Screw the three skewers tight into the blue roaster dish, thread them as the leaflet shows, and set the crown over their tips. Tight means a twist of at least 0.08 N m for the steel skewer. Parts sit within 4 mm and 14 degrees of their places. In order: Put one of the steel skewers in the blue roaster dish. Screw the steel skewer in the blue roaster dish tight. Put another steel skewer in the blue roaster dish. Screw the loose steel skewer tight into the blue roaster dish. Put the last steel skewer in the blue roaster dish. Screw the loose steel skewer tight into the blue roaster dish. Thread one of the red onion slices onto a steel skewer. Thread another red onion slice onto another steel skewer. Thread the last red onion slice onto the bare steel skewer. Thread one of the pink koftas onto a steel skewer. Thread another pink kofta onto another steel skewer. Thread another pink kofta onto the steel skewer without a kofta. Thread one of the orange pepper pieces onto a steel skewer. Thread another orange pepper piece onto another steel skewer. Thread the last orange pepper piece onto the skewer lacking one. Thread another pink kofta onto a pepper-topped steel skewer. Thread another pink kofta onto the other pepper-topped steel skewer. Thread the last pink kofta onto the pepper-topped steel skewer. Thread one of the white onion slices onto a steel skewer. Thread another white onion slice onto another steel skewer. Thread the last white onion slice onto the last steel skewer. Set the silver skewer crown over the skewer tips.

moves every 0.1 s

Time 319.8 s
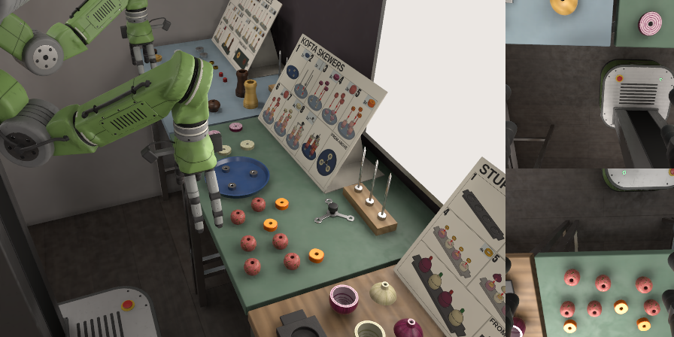C536 R470647427500600500464500593126t518426647i518574647m482574647r482426647e399612431 L418647574500600500535500406126t518574647i518426647m482426647r482574647e366612524

R499500500 L499500500
B502497501
B506488502
B512477504
R503501496 B518465506
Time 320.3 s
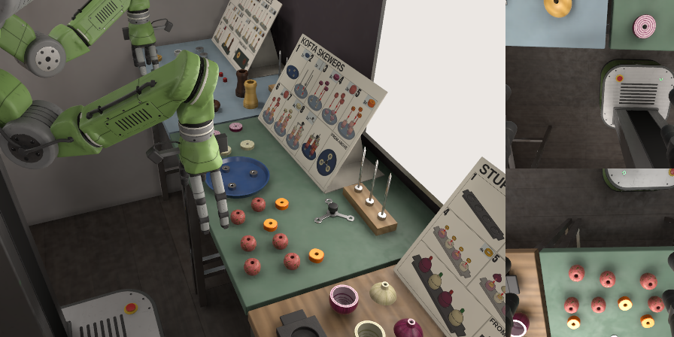C536 R475647425500600499463501593126t518426647i518574647m482574647r482426647e403612428 L421648571500600499536499407126t518574647i518426647m482426647r482574647e370612521

L505498494 B524456508
B528448509
B530444510
B531442511
B530444511
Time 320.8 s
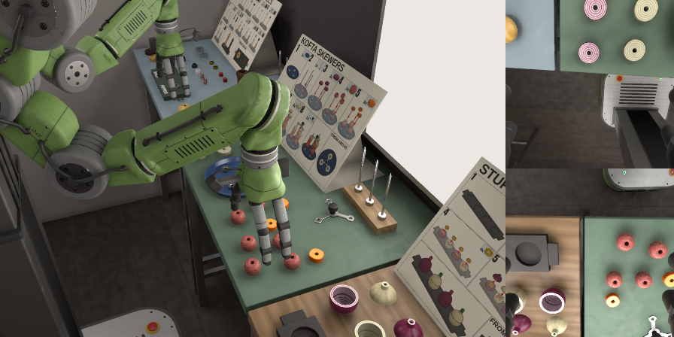C536 R503648406500600500460500592126t518426647i518574647m482574647r482426647e427612409 L443647551500600500539500408126t518574647i518426647m482426647r482574647e391612501

B528448510
B525454508
B521461507
B515471505
B509483503
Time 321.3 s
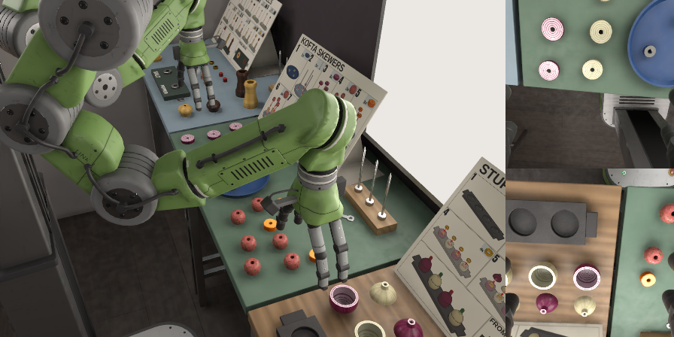C536 R521648395499600500458500591126t518426647i518574647m482574647r482426647e448612394 L458647538499600500542500409126t518574647i518426647m482426647r482574647e410612485

hold
hold
hold
hold
hold
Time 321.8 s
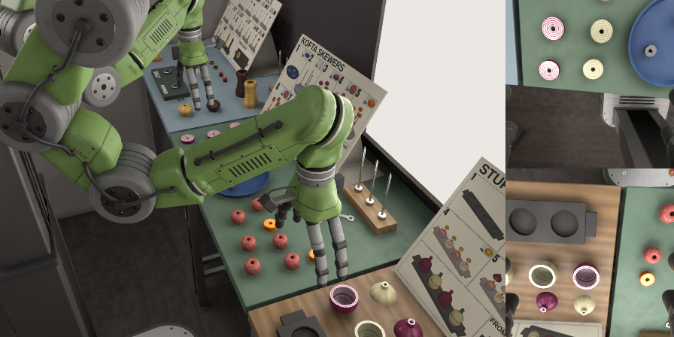C536 R521647395500600500458500591126t518426647i518574647m482574647r482426647e450612394 L458648538500600500542500409126t518574647i518426647m482426647r482574647e411612484

hold
hold
hold
hold
hold
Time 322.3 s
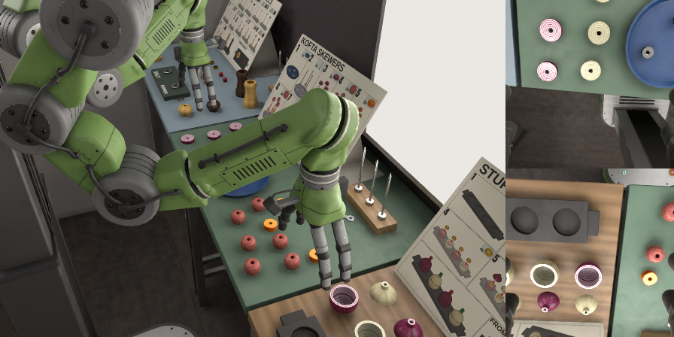C536 R522647394500600500458500591126t518426647i518574647m482574647r482426647e450612394 L459647538500600500542500409126t518574647i518426647m482426647r482574647e411612484

R511499496t500504500i500496500m500496500r500504500 L509500492500508500500t500495500i500505500m500505500r500495500
R528499491t500510500i500490500m500490500r500510500e526493500 L523500482500517500500t500490500i500510500m500510500r500490500
R544499486t500512500i500488500m500488500r500511500e538487499 L537500472500525500500t500488500i500512500m500512500r500488500
R551499484t500510500i500489500m500489500r500511500e544486497 L545501466500530500500t500490500i500511500m500511500r500489500
R545499485t500507500i500489500m500489500r500511500e539489496 L548501463500533499500t500493500i500511500m500511500r500489500
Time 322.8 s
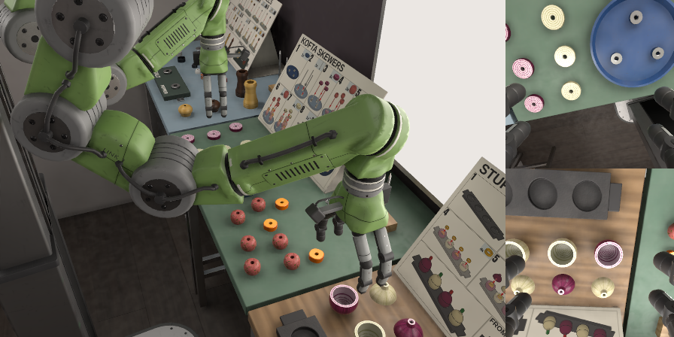C536 R540647389499600500458499591105t518439647i518560647m482560647r482439647e465607393 L475648525499600501504501400105t518560647i518440647m482440647r482560647e414612486

R532498489t500505500i500489500m500489500r500511500e528494497 L547500463500533499500t500495500i500511500m500511500r500489500
R515498494t500505500i500489500m500489500r500511500e513497498 L546500464499533499500t500495500i500511500m500511500r500489500
R503498498t500506500i500489500m500489500r500511500 L546500464499534499500t500494500i500511500m500511500r500489500
Rt500507500i500489500m500489500r500511500 L546500464499534499500t500493500i500511500m500511500r500489500
Rt500508500i500489500m500489500r500511500 L546500464499534499500t500492500i500511500m500511500r500489500
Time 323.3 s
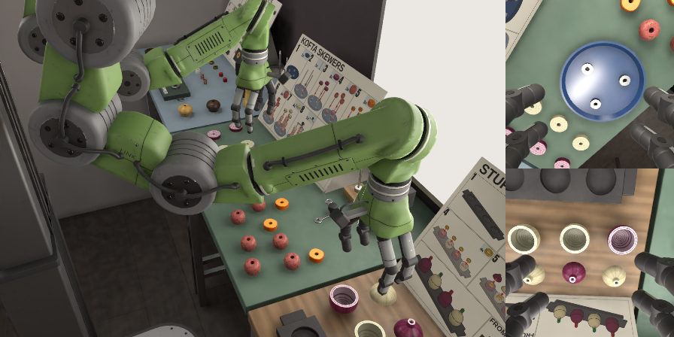C536 R546647387500600500458500591079t518449647i518544647m482544647r482456647e473605392 L500649506499600501446500416079t518551647i518456647m482456647r482544647e428611488

R500500500500500499500t500509500i500490500m500490500r500510500 L547499464499534498500t500491500i500512500m500512500r500488500
R500500500t500509500i500495500m500495500r500505500 L548500464499534498500t500491500i500512500m500512500r500488500
Rt500509500i500497500m500497500r500504500 L548500464499534499500t500491500i500512500m500512500r500488500
Rt500509500 L547499466500533499500t500491500i500512500m500512500r500488500
Rt500505499i500487498m500487498r500513498 L544498470499534498500t500489500i500506500m500506500r500494500
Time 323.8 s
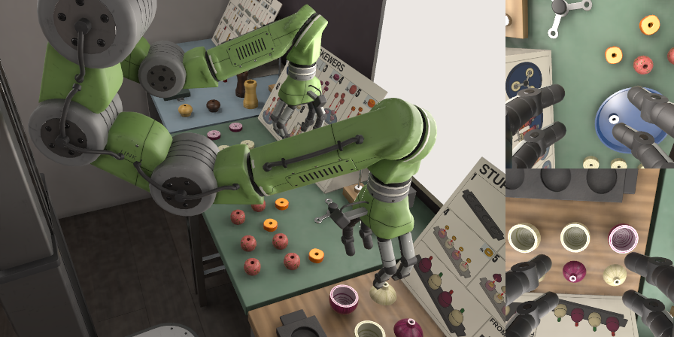C536 R547647387500600500458500591058t518462647i518537647m482537647r482464647e472606392 L526649488499600501407499462049t518538647i518473647m482473647r482527647e449606485

Rt500501500i500499500m500499500r500501500 L543498476499532498500t500488500i500506500m500506500r500494500
Rt500501500i500501500m500501500 L547497485499523498500t500487500
L552495496499513498500t500496499i500508498m500508498r500492498
Rr500497500 L555495511t500488496i500521493m500521493r500479493
L552497523500501498500t500497499i500503499m500503499r500497499
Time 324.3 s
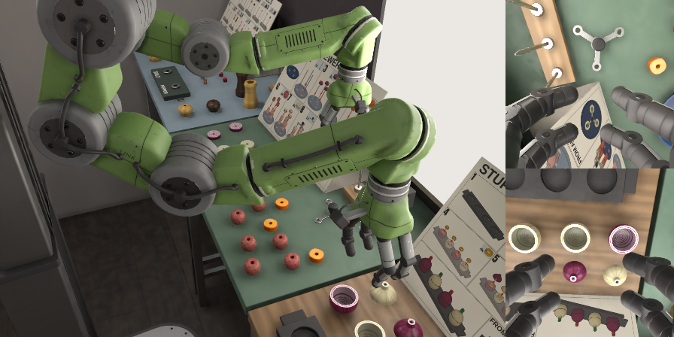C536 R547647387500600500458500591055t518464647i518535647m482535647r482465647e472606392 L549648483499600500400499491026t518525646i518482645m482482645r482518645e473594483

R499499501 L540500526t500490498i500509497m500509497r500491497
L526502522t500502502i500489503m500489503r500511503
L511502513
L502499506
hold
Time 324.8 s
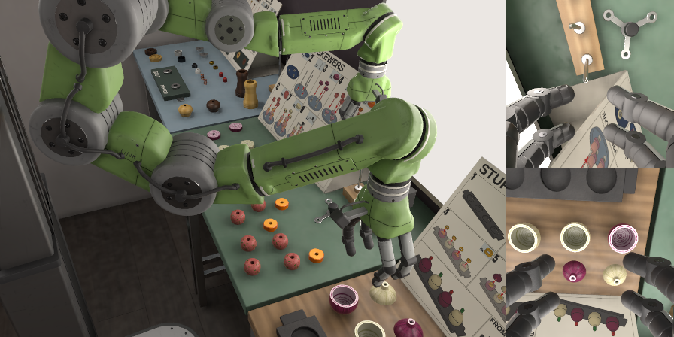C536 R547647387500600500458500591056t518464647i518536647m482536647r482464647e472606392 L562649491500600500400500491027t518522646i518479646m482479646r482521646e485582487

Lt500501500i500498501m500498501r500502501
hold
L499500502500500500500
hold
R498499501
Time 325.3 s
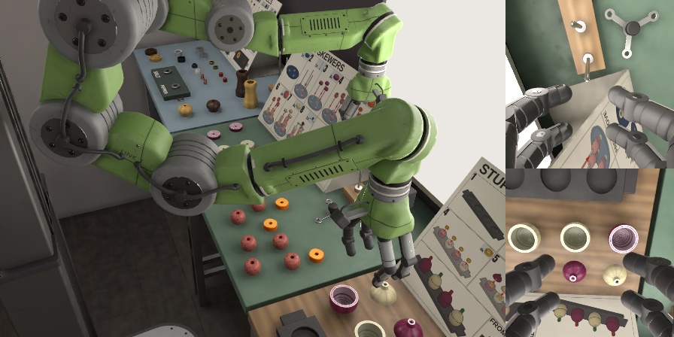C536 R547647387500600500458500591056t518464647i518536647m482536647r482464647e472606392 L562649492500600500400500491029t518522646i518477647m482477647r482523647e485582487

hold
hold
hold
R499499501
L498499500500496500500
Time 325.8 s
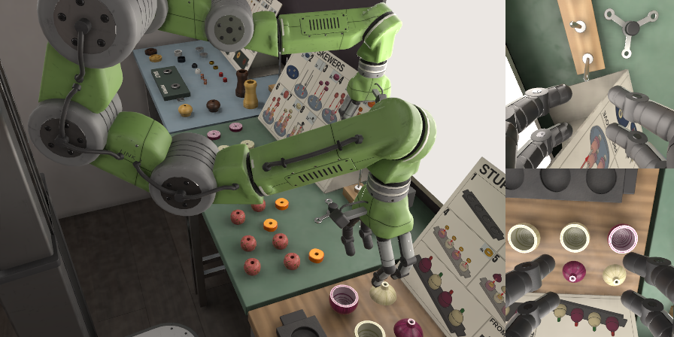C536 R547647387500600500458500591056t518464647i518536647m482536647r482464647e472606392 L562649492500600500400500491029t518522646i518477647m482477647r482523647e485582487

L498500500500488500500
L498501500500483500500
L497501500499483500500
L497501500499487500500
hold
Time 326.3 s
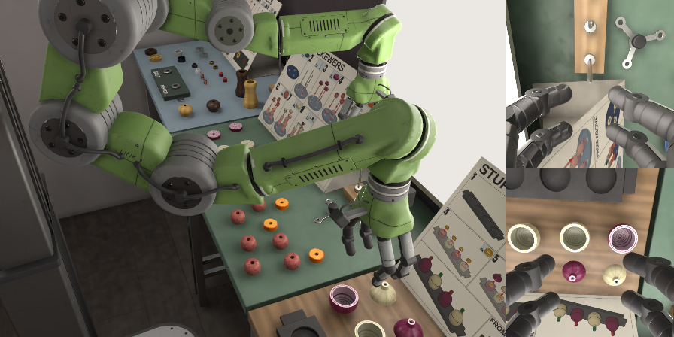C536 R547647387500600500458500591056t518464647i518536647m482536647r482464647e472606392 L562650491500600499406500466029t518522646i518477647m482477647r482523647e485582487

L498499500
hold
hold
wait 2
L496498501
hold
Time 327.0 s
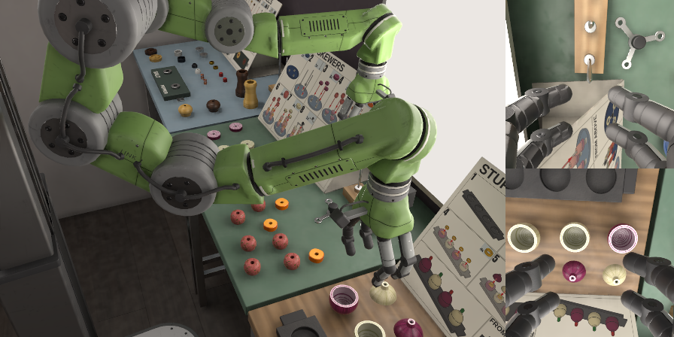C536 R547647387500600500458500591056t518464647i518536647m482536647r482464647e472606392 L562650491500600500406500466029t518522646i518477647m482477647r482523647e484583487

hold
hold
hold
L498510500
L499520500501499499500
L499524500
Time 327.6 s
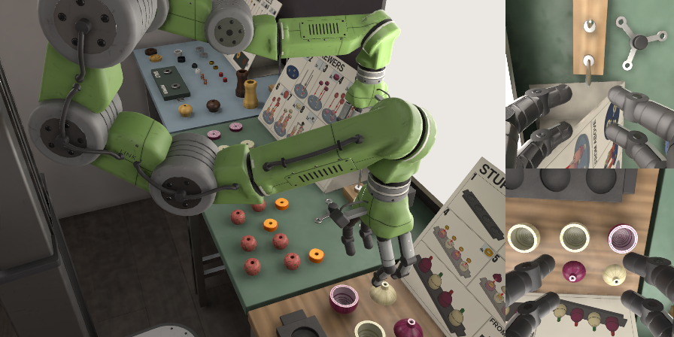C536 R547647387500600500458500591056t518464647i518536647m482536647r482464647e472606392 L562654491500600500406500465029t518522646i518477647m482477647r482523647e485583487

L499520500
L498517501
L498513501
L498506501
L498501501
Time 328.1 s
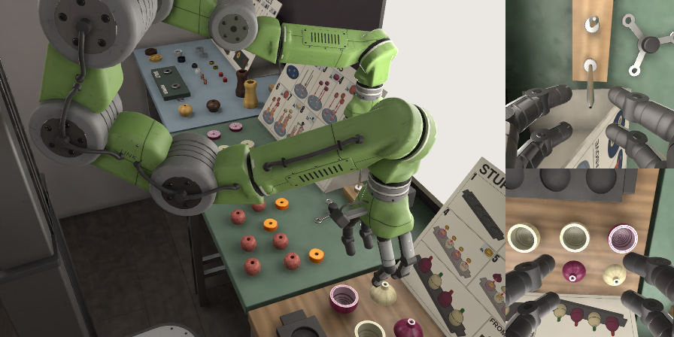C536 R547647387500600500458500591056t518464647i518536647m482536647r482464647e472606392 L562663491500600500406500465029t518522646i518477647m482477647r482523647e487581487

hold
hold
Lt500498500i500503500m500503500r500497500
L497499499t500495500i500505500m500505500r500495500
Li500505500m500505500r500495500
Lt500496500i500505500m500505500r500495500
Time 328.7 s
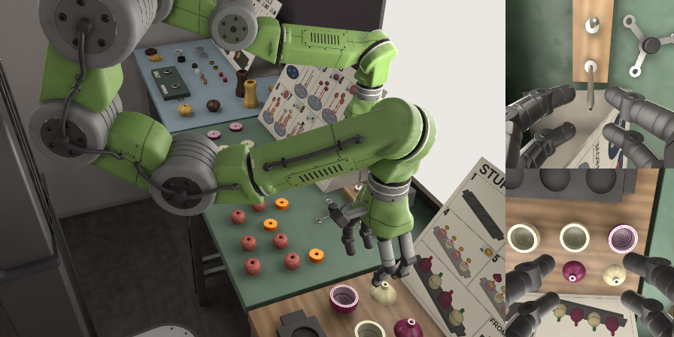C536 R547647387500600500458500591056t518464647i518536647m482536647r482464647e472606392 L562663491501600500406501465022t518519646i518481647m482481647r482519647e486581487

Lt500496500i500505500m500505500r500495500
Lt500496500i500505500m500505500r500495500
Lt500496500i500505500m500505500r500495500
Lt500496500i500505500m500505500r500495500
Lt500496500i500505500m500505500r500495500
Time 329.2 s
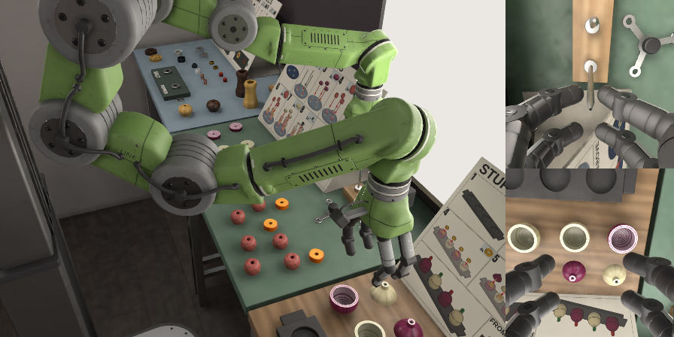C536 R547647387500600500458500591056t518464647i518536647m482536647r482464647e472606392 L562663491501600500406501465011t518513646i518487647m482487647r482513647e486581487

Lt500496500i500506500m500506500r500494500
Lt500496500i500506500m500506500r500494500
Lt500499500i500502499m500503499r500497499
Lt500494497i500509495m500508496r500492496
Lt500488494i500518490m500516491r500484491
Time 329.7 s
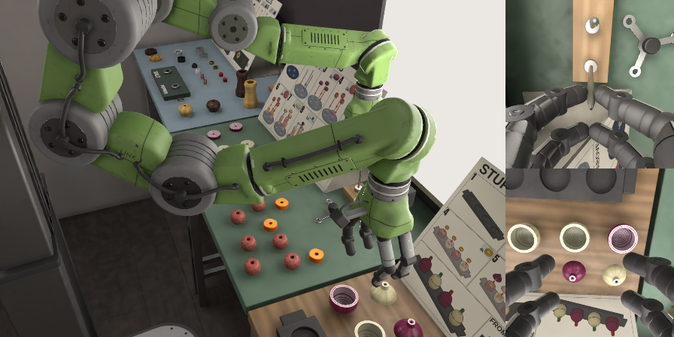C536 R547647387500600500458500591056t518464647i518536647m482536647r482464647e472606392 L562663491501600500406501465003t518510647i518491647m482493646r482507646e486581487

Lt500484492i500523487m500521488r500479488
Li500522488
hold
Lt500490495i500515493m500514493r500486493
Lt500494497i500510496m500508496r500492496
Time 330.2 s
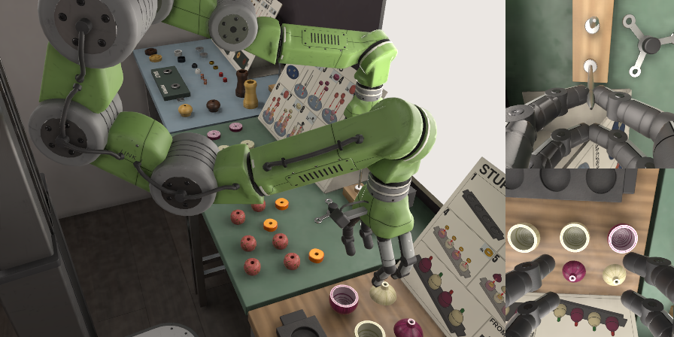C536 R547647387500600500458500591056t518464647i518536647m482536647r482464647e472606392 L562663491500600500406501465000t518509646i518492646m482495645r482505645e486581487

hold
hold
hold
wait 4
L497498501
hold
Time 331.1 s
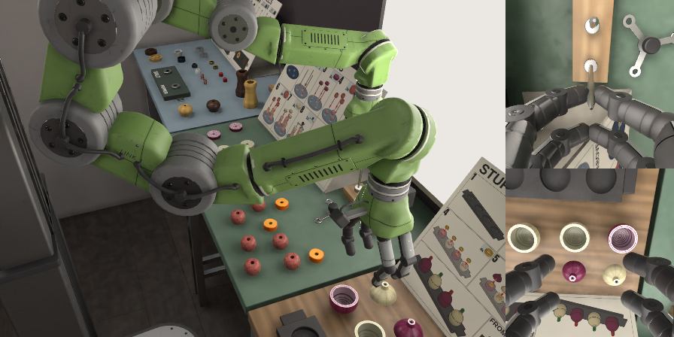C536 R547647387500600500458500591056t518464647i518536647m482536647r482464647e472606392 L562663491501600500406501465001t518509646i518492646m482494645r482506645e486581487

L497498500
L497498500
hold
L497497501
L497487501
